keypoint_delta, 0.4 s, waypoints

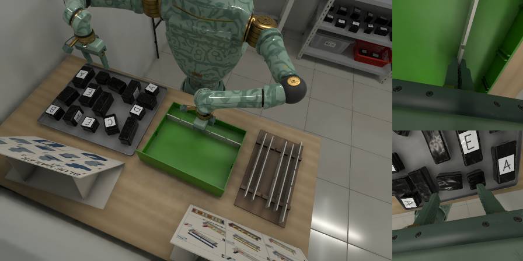R -388 699 712, 0 100 -1, -93 0 37, 70. L 65 845 482, 2 100 -1, 41 0 91, 3. Base. Camera 880, 4 87 49, 100 -4 0

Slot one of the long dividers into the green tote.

R500500498500500501500500501 L502503499505499518491500487
